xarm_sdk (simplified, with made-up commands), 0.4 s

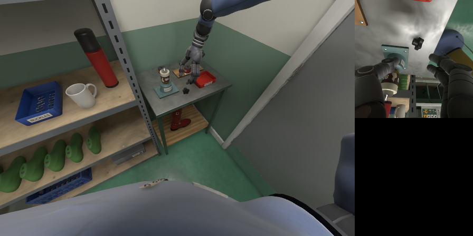R 763 41 939, -26 27 -93, -77 -64 3, 72, tips 0 -48 177, 15 46 178, -15 46 178. Base. Camera 129 6 1396, 57 8 -82, 13 -99 0
arm.set_servo_cartesian([762.6, 40.9, 939.3, 178.3, 22.0, -50.6])
arm.set_gripper_position(402)
arm.move_thumb(0.0, -48.3, 176.7)
arm.move_index(15.2, 46.4, 177.7)
arm.move_middle(-15.2, 45.9, 178.0)
base.move(0.0, 0.0, 0.0)

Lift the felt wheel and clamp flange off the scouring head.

arm.set_servo_cartesian([761.1, 63.8, 977.4, 183.7, 16.0, -33.1])
arm.set_gripper_position(405)
arm.move_thumb(0.0, -48.8, 176.9)
arm.move_index(15.2, 46.8, 177.8)
arm.move_middle(-15.2, 46.8, 177.8)
